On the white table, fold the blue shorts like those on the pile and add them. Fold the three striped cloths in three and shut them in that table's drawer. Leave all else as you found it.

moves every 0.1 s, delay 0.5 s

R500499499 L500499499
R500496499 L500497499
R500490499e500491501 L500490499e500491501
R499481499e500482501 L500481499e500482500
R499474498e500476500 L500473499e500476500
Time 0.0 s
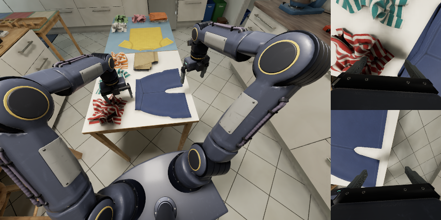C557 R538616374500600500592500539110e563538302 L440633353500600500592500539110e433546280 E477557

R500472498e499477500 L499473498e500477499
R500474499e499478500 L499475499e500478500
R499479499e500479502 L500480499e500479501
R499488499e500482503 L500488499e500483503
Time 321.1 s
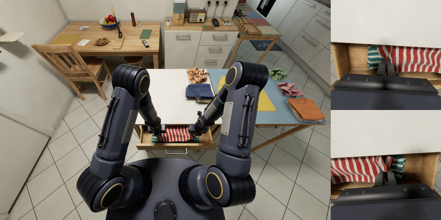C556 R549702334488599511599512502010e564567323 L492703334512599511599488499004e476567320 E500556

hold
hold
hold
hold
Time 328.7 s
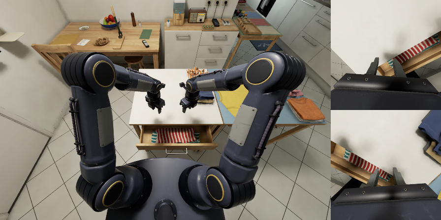C556 R535663360497600503577500563040e565550308 L488665360503600503578500437040e456551310 E500556

R489499530501482502500 L501497528500516500500
R489499530501482502500 L500497529500516499500
R489499531501481502500 L501498529501516499500
R489498530501482501496 L501498529501515500500
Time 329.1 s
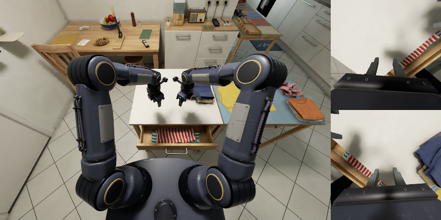C556 R529661372494600504560500580040e564556314 L488663372505600503563499422040e453556315 E500556

R490498529501481501500 L501498528501515500500
R491498527501482502500 L501498526500515499500
R492499525501482502500 L500498524500516499500
R492499523501482502500 L500498522501516500497
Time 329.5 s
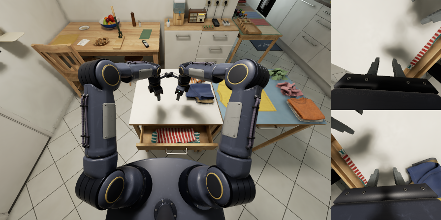C556 R524661385491600502538501593036e563564321 L488662384506600502544499410037e453564321 E500556

R492499520502481502500 L500498519501516500500
R494498516502482502500 L500498515501515500500
R496499509501488501500 L500499508500509500500
L500500502500503500500
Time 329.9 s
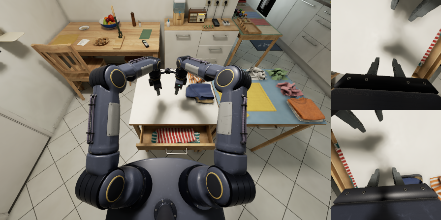C556 R520661397488599500512501599036e560575329 L489661395507600501523499403037e454573327 E500556

hold
hold
hold
hold
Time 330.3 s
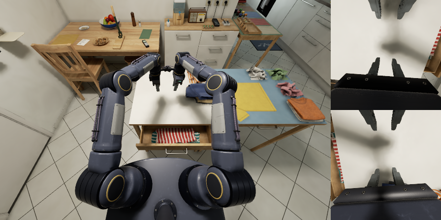C556 R518661405486599498487500599036e555585333 L489661403507600500501500400034e456582332 E500556

hold
hold
R501498498
hold
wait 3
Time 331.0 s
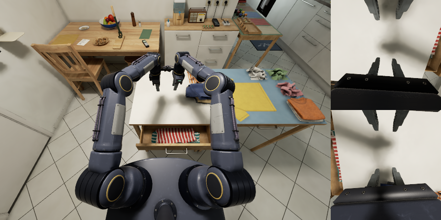C556 R517661405486599498486500599036e554587334 L489661403507600500501500400034e457584332 E500556

B504494500
B511483500
B519470500
B524461500
B529453500
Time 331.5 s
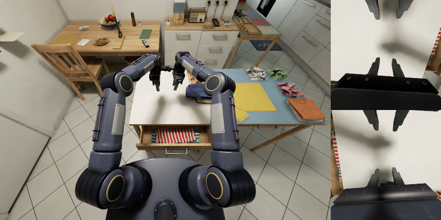C556 R518660405486599498486500599036e554587334 L489661403507600500501500400034e457584332 E500556

B532448500
B534444500
B533446500
B531450500
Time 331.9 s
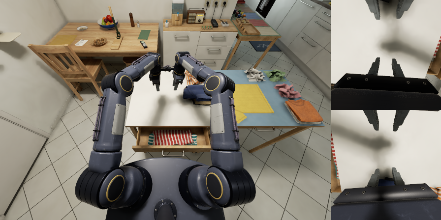C556 R518661405486599498486500599036e553587333 L489661404507600500501500400034e455584331 E500556

B527457500
B520467500
B513479500
B506491500
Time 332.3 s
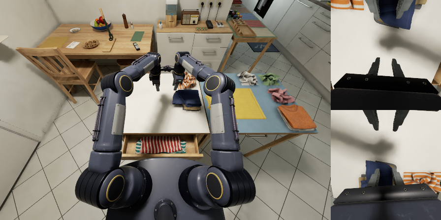C556 R518661405486599498486500599036e551587332 L489661403507600500501500400034e453584330 E500556

hold
B500500500
L500499499 B501498500
B502496499
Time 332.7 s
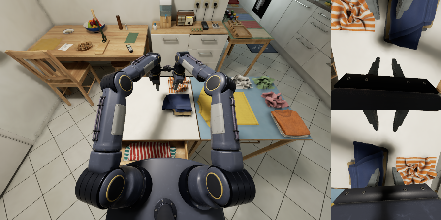C557 R517661404486599498486500599036e552587332 L488661403507600500501499400034e454583331 E500556

B502496500
B503496500
R499499498 B503495500
B504494500
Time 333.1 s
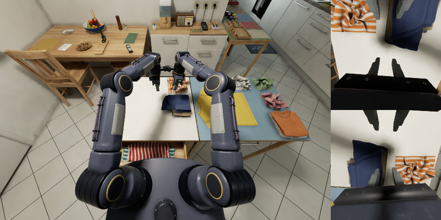C556 R518660405486599498486500599036e555586334 L489661403507600500501500400034e457583332 E500556

B504493500
B504493500
B504492500
B505492500
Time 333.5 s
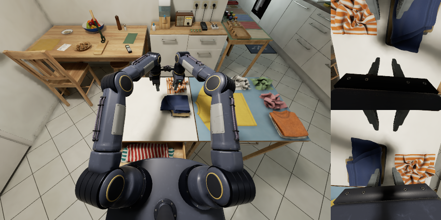C556 R518660405486599498486500599036e554587334 L489661403507600500501500400034e456584332 E500556

B506491500
B506491500
B506491500
B506491500
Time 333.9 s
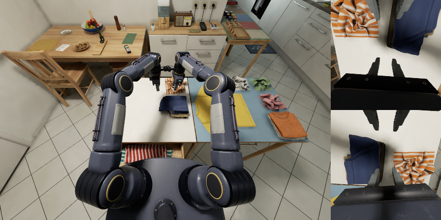C556 R518661405486599498486500599036e554587334 L489661403507600500501500400034e456584332 E500556

B506490500
B506490500
B506490500
B506491500
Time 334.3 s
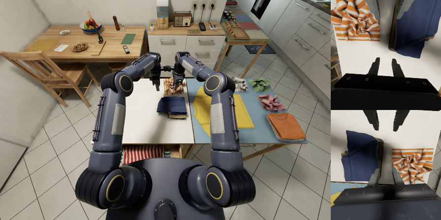C556 R518661405486599498486500599036e554587333 L489661403507600500501500400034e456584332 E500556

B506490500
B505491500
B505491500
B505492500
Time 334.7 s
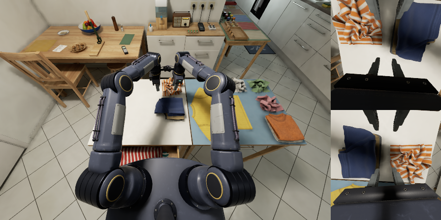C556 R517661405486599498486500599036e554587334 L489661403507600500501500400034e456584332 E500556

B505491500
B505492500
B505493500
B504494500
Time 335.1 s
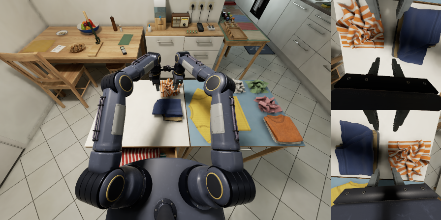C556 R517661405486599498486500599036e554587333 L489661403507600500501500400034e456584332 E500556

B503494500
B503495500
B503496500
B502496500
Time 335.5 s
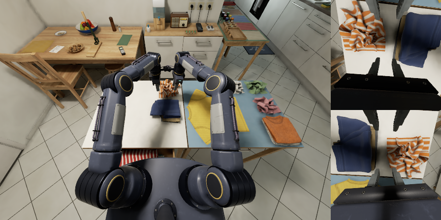C556 R517661405486599498486500599036e554587334 L489661403507600500501500400034e456584332 E500556

B502497500
hold
B501499500
hold
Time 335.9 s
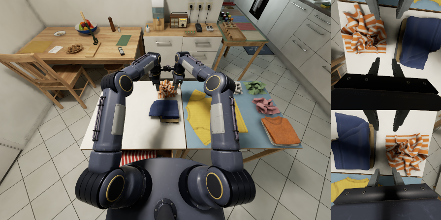C556 R517660405486599498486500599036e554587334 L489661403507600500501500400034e456584332 E500556

hold
hold
hold
hold
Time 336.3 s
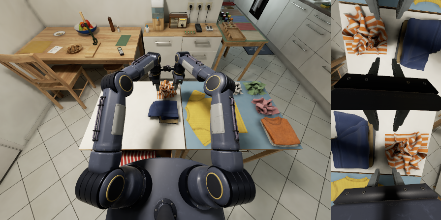C556 R517661405486599498486500599036e554587334 L489661403507600500501500400034e456583332 E500556

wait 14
R500505497501500499493 L500505498
R500511496501499499488 L501511498501500500500
R500516496501499498500 L502517498
R500518496501499498483 L502518499501499500500
R499520495501499498500 L502520499501499500500
R500520495501498498495 L501520498502499500500
